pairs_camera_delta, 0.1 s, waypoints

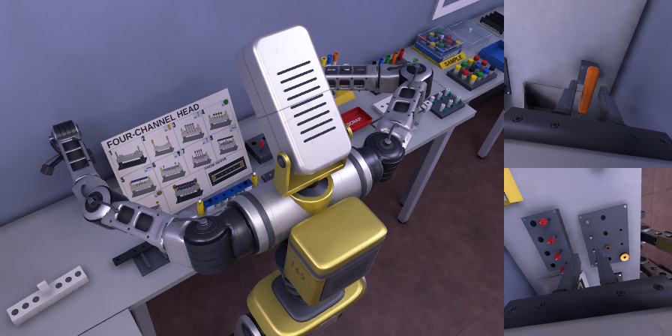R 151 -120 1480, -3 65 76, 56 64 -52, 26. L -493 45 1384, -3 65 76, -56 -64 52, 36. Base. Camera 1216, 3 -65 -76

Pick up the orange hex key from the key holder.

R: rotation rx=+0.0 ry=-0.4 rz=-0.2 | L: position x=-1 y=+24 z=+27 rotation rx=+0.0 ry=+0.0 rz=+0.0 | base forward=+0 left=+0 turn_left=+0.0
